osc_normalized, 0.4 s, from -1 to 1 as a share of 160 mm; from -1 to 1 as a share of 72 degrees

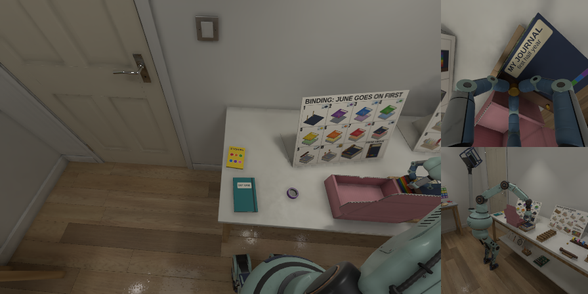R 310 -519 78, 0 0 -100, -100 2 0, 19, tips 0 -18 133, 15 8 132, -16 8 133. Base. Head 0 56. Camera 43 210 726, 56 0 -83, -1 -100 0

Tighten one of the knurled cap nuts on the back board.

[0.000, 0.000, 0.000, -0.001, 0.001, 0.680, 0.70, 0.000, 0.000, 0.000, 0.005, 0.006, 0.001, -0.008, 0.013, 0.002, 0.000, 0.000, 0.000, 0.000, 0.000]
